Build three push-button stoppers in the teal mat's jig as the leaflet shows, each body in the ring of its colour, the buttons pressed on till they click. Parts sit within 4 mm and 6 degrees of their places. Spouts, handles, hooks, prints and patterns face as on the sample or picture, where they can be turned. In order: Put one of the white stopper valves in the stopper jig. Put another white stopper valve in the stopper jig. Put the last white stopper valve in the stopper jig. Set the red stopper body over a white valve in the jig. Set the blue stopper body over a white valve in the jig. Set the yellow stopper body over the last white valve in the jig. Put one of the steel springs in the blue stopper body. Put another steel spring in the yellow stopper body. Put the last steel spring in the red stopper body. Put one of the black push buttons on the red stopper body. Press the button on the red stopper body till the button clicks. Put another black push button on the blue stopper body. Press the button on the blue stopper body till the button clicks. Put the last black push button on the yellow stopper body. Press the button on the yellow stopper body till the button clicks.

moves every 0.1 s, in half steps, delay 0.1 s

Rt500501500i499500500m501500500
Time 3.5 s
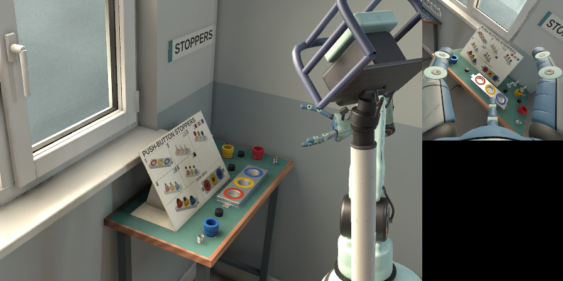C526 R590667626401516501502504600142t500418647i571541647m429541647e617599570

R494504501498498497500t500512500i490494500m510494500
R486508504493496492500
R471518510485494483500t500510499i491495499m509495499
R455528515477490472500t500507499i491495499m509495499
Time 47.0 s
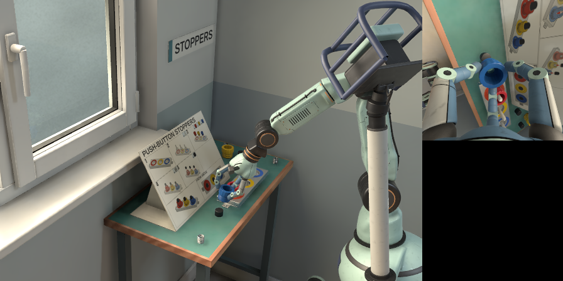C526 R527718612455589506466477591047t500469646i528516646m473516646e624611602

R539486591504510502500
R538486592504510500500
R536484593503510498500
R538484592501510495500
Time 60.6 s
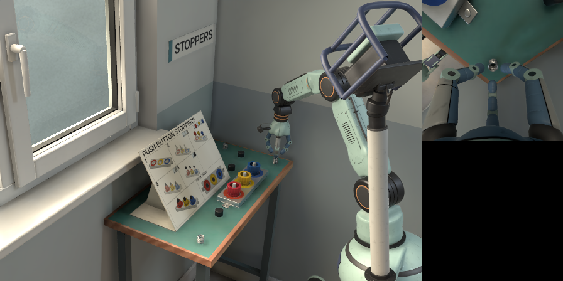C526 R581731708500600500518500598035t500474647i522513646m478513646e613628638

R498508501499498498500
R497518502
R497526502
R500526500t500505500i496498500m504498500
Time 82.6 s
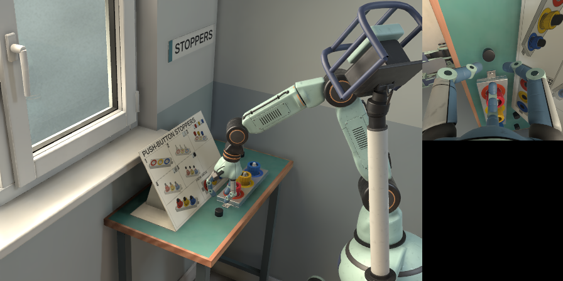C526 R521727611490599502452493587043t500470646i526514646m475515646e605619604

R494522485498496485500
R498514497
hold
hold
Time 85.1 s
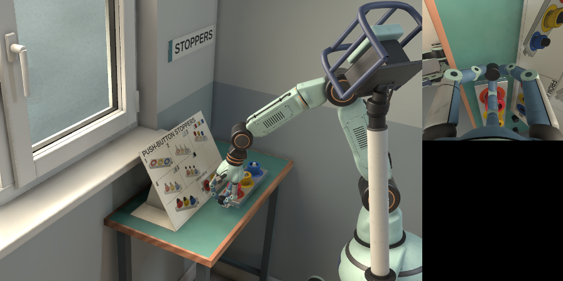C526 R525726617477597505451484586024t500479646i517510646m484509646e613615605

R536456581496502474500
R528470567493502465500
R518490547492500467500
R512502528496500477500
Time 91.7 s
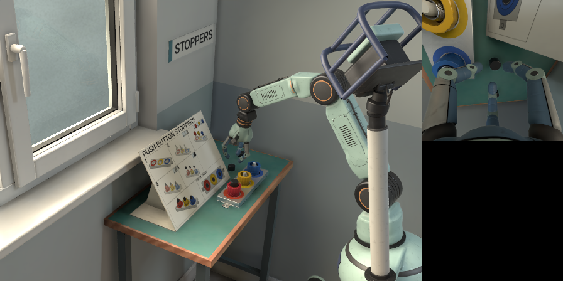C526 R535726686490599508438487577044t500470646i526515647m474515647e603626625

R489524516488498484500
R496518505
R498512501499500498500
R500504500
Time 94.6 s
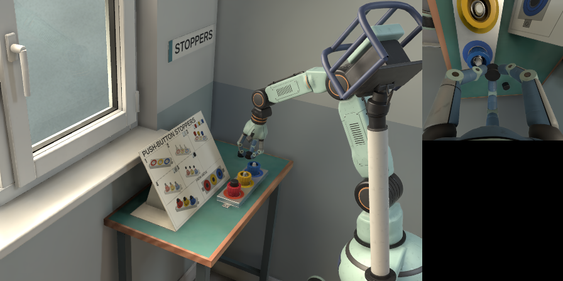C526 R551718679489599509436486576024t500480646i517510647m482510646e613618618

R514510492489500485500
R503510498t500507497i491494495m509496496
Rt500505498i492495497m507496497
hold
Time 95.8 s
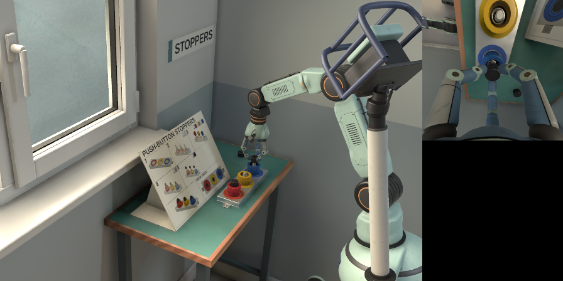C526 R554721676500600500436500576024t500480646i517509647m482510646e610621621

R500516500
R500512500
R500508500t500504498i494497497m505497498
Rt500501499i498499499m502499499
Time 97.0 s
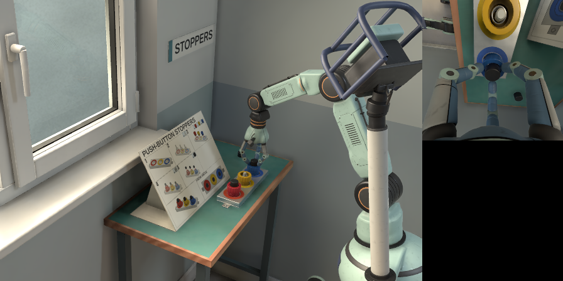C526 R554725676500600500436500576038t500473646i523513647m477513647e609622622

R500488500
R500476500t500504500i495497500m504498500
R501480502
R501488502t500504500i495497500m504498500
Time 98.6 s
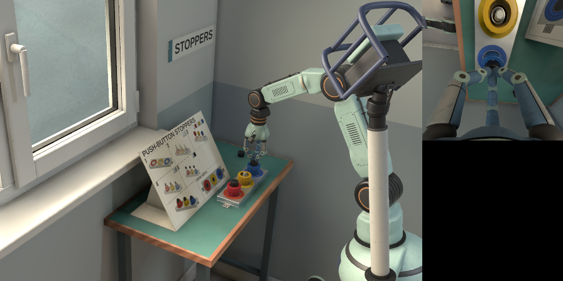C526 R554721677500600501436499576000t500490647i506502647m493503647e610621621

R500530500t500505500m503499500
R502534499t500502499i498500499m502500499
R500534500t500504498i493497497m507497497
Rt500507496i489494494m511494494
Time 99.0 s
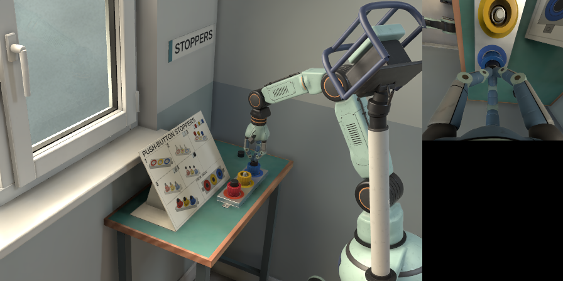C526 R555722677499600501436499576000t500492647i506503647m494503647e610621621

Rt500509496i486493493m513493493
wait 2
R502518499
R502502499i487494493
R501488502501500502500t500502498i495498496m505498496
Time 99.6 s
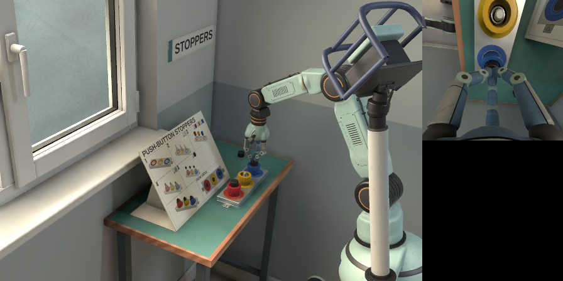C526 R554722677500600501435499576000t500492647i505502647m494503647e610621621

R499478510507500508500t500489499i509506499m491506499
R494480534515500517500t500481500i519512500m481511500
R488494558522500522500t500482501i519512501m481511501
R480506581524500521500t500488501
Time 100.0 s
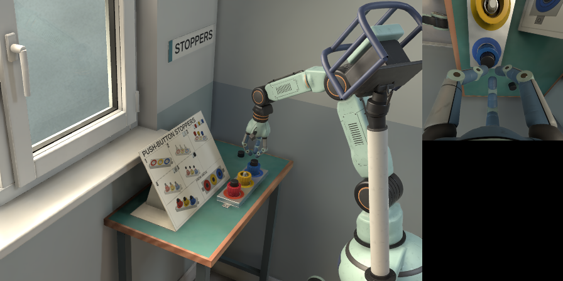C526 R553718682491599508436488576024t500478646i516509646m484509646e613619619

R478518597519500517500t500495500m494504500
R475526603509500507500
R475528603497500495500
R473532597485500483500
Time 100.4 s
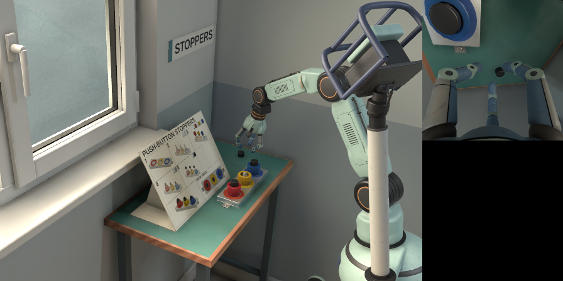C526 R549722703484597518438476574043t500471647i526515647m474515647e609624627

R476534586477500476500
R484532563479500480500
R491528536485500486500
R497518515491500493500
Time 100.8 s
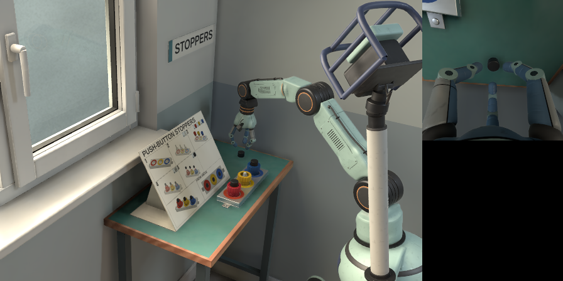C526 R545729719498600502435497576044t500471647i526515647m474515647e598645648

R500512504
R500506500
hold
hold
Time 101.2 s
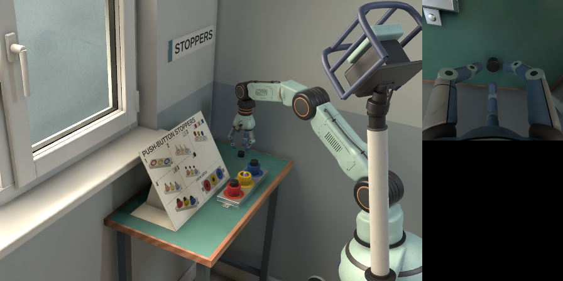C526 R545731720500600500435500576044t500471647i526515647m474515647e596652652

hold
R498510501
R498522501502502499500
R498530501
R500530500t500505500i495497500m505497500
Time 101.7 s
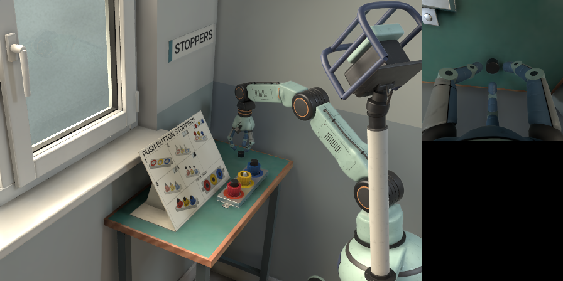C526 R544734720500600501436500577044t500471647i526515647m474515647e595653652

R500520500
R500512500t500505500i495497500
Rt500505500i494497500m505497500
Rt500505500i494497500m505497500
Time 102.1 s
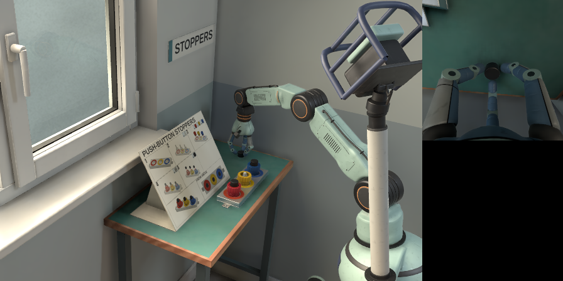C526 R545738720500600501436500577034t500475647i521512647m479512647e595654652

Rt500505500i494497500m505497500
Ri498499499m502499500
Rt500503498i495497497m505497497
Rt500507497i490494495m509495495
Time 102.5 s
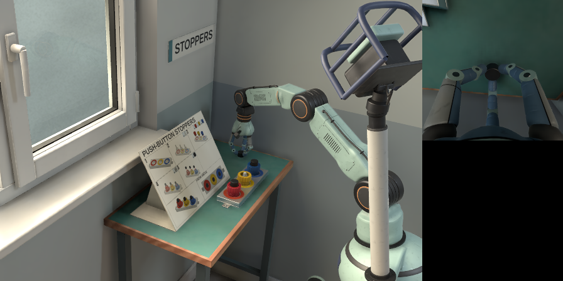C526 R545738720500600501436500577026t500479647i518511648m482511647e595654652

R500498500t500509496i487492494m512493494
R499486498502498503500i488493494
R499472491504498507500m511494495
R498464469511500510500
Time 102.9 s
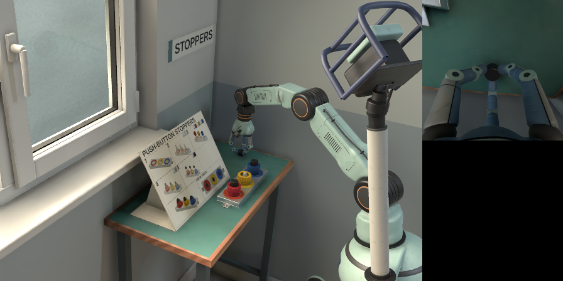C526 R544736720498600502435498576024t500480647i517510647m482510646e595652652

R497460444518500515500
R497462420520500518500
R497468404517500520500
R499472399512500516500
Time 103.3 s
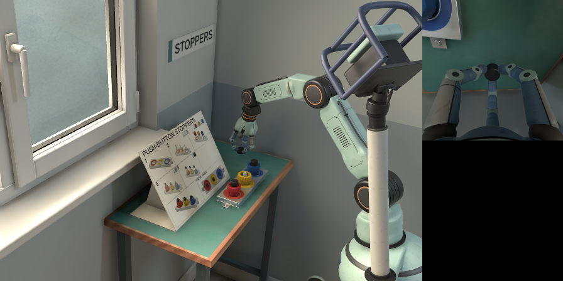C526 R543728707487598515437480575024t500480647i517510647m482510646e601635638

R499474399506500510500
R500474401499500505500
R502474401492498498500
R505474402487498489500
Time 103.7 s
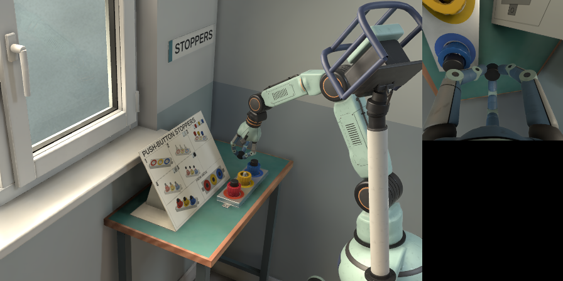C526 R542722684479596519439473574024t500480647i517510647m482510646e610621621

R507476401483500482500
R507480410481500479500
R506488420480500477500
R504500444484500481500
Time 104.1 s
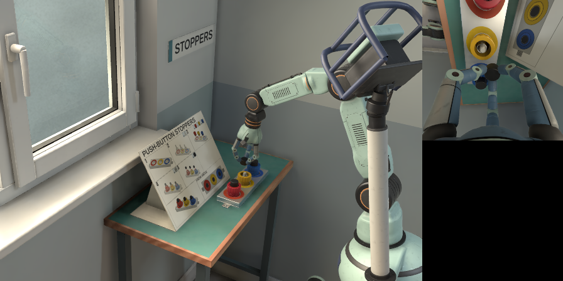C526 R544717663491599507436489576024t500480647i517510647m482510646e613617614

R503510466489500485500
R502514483
R500512496
hold
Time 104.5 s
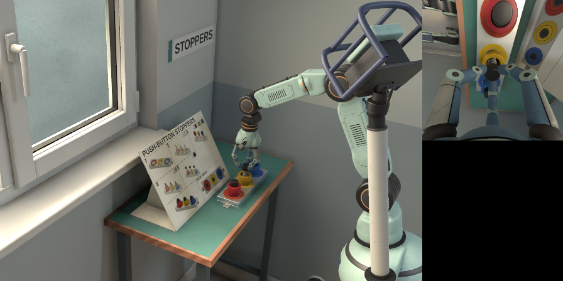C526 R544719656500600500435499576024t500480647i517510647m482510646e611618614

hold
hold
R498502501499500498500
R497506502
R497512502497500499500
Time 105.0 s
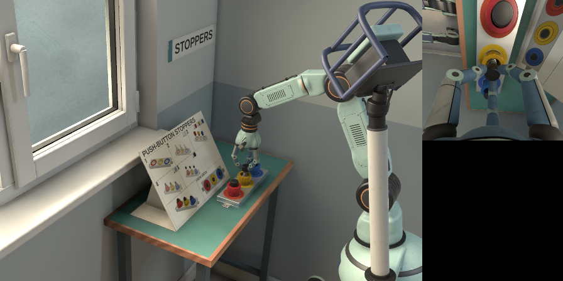C526 R544720656500600500435500576024t500480647i517510647m482510646e610619614

R500516500
R500518500
R500516500
R500510500
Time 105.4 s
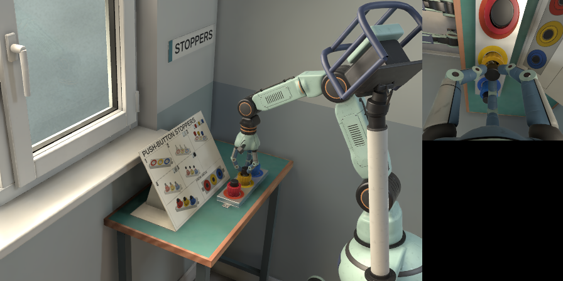C526 R544723656501600499435501576024t500480647i517510647m482510646e609620615

R500506500t500507497i492495496m508496496
R500504500t500502499i497498499m503499499
Rt500499500i501501500m499501500
Rt500497500i503502500m497502500
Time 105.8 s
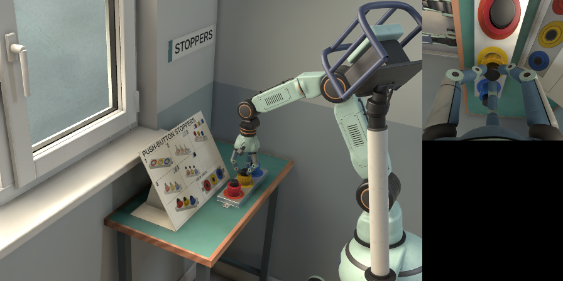C526 R544725656500600499435501576026t500479647i517510647m482510646e608620616

Rt500495500i504502500m496502500
Rt500494500i506504500m495503500
Rt500497500i504502500m497502500
hold
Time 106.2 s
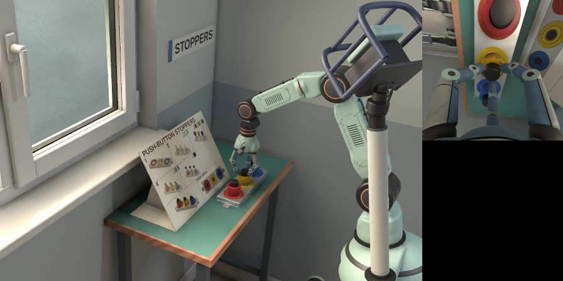C526 R544725656500600499435501576036t500473647i522513647m478513646e608620616

hold
hold
R500490500
R500480500t500505500i495497500m504498500
R502480499503500501500
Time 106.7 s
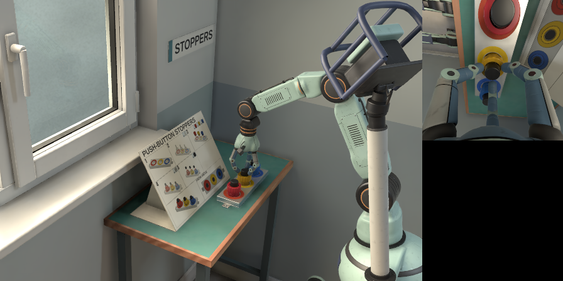C526 R544723656501600499435501576037t500473647i523513647m477513646e608620615

R502488499t500505500i495497500m504498500
R500494500503500501500t500505500i495497500m504498500
Rt500505500i495497500m504498500
Rt500505500i495497500m504498500
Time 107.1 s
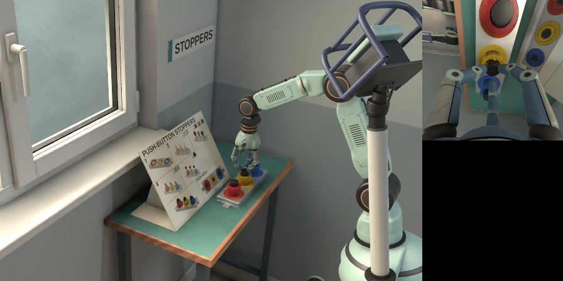C526 R544721656500600501435499576024t500480647i517510647m482511647e610619614

Rt500505500i494497499m504497500
Rt500505500i494497499m504497500
Rt500505500i495497500m504497500
R500502500t500505500i496497500m505498500
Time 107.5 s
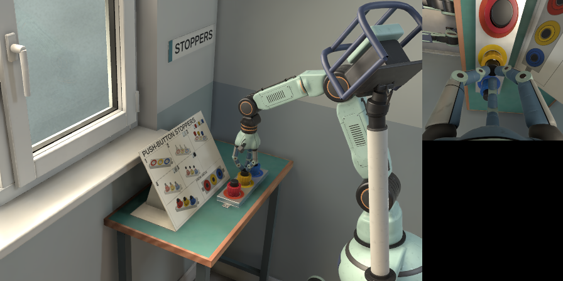C526 R544721656500600501435499576012t500487647i510506647m486508647e610619614

R500506500t500505500i496497500m505498500
R500510500t500505500i495497500m505497500
R500514500t500505500m505497500
R500522500m505497500
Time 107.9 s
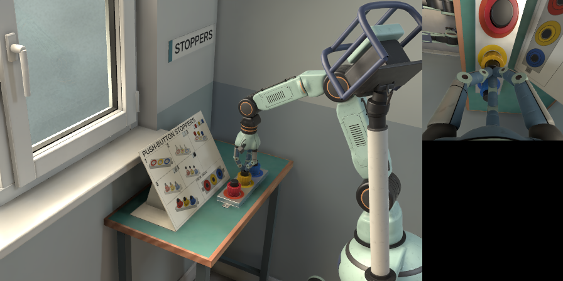C526 R544721656500600501435499576001t500492647i506504647m492505647e610619614

R501530502t500502499i497498499m502499499
R500536500t500506497i493495496m507496496
R500536500t500510495i488493493m511493493
R500538500t500511495i487492492m513493493
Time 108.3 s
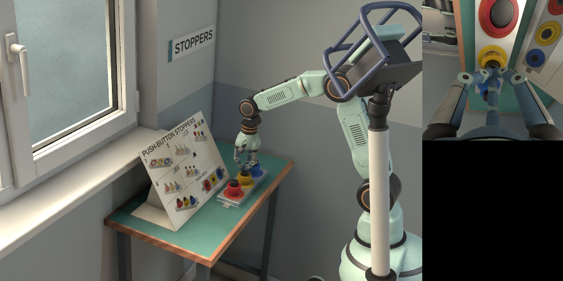C526 R544722656499600501435499576000t500493647i505504647m493504647e610619614

Rm512493493
hold
R499536503
hold
R499534503
R499520503
R501502502
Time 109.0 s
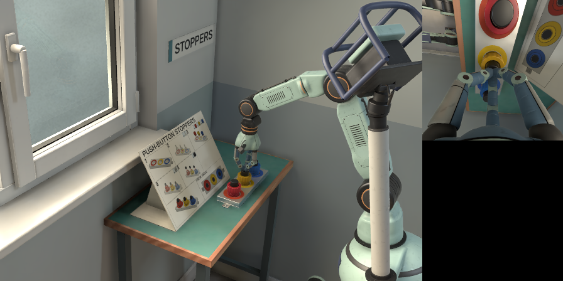C526 R544722656499600501435499576000t500494646i505504646m493504646e609619614

R501490502502500503500
R503476498505500509500t500509496i488492493m511494494
R512458493510500517500t500494500i502500499m497501499
R519446489515500526500t500465503i529516503m471516503
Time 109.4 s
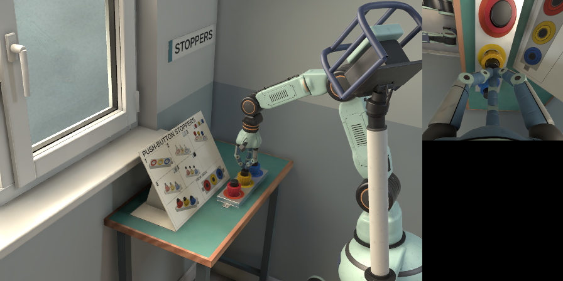C526 R545718656495600503435495576000t500494647i505504647m493504647e612618613

R526444485517500529500t500446500i547527500m455526501
R528448484516500528500
R521460488512500521500t500473497i528516497m473516497
R514474492509500511500t500490498
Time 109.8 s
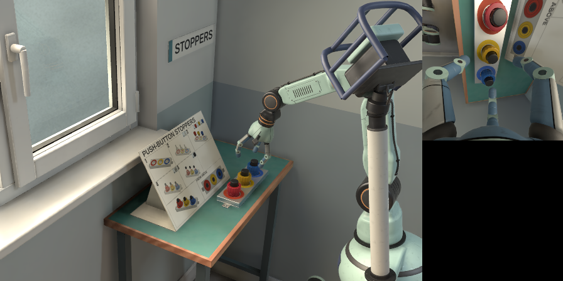C526 R549706653475596515439472574095t500442648i547527649m453527649e630610602

R507486496504500507500
R502492496
R502498499500500500500
hold
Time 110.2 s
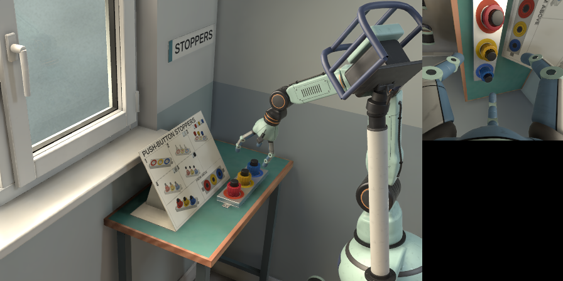C526 R551703652471594518440467573111t500436647i555531647m445532647e636609598

R500500500
hold
hold
hold
hold
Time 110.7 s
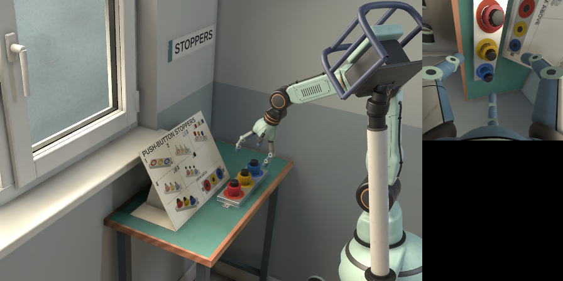C526 R551703652471594518440467573111t500436647i555532647m445532647e636609598

hold
hold
hold
hold
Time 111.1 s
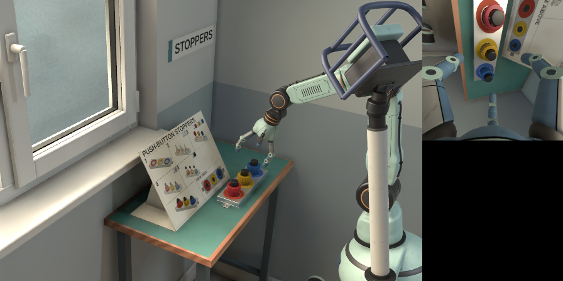C526 R551703652471594518440467573111t500436647i555532647m445532647e636609598

hold
hold
hold
hold
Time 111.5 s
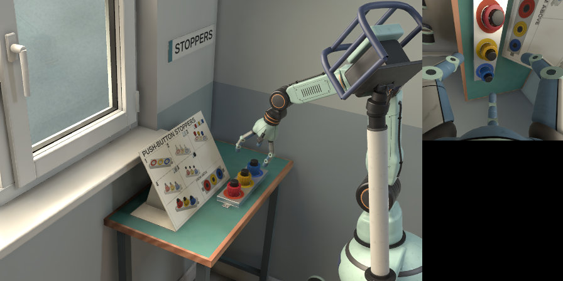C526 R551703652471594518440467573111t500436647i555532647m445532647e636609598

done
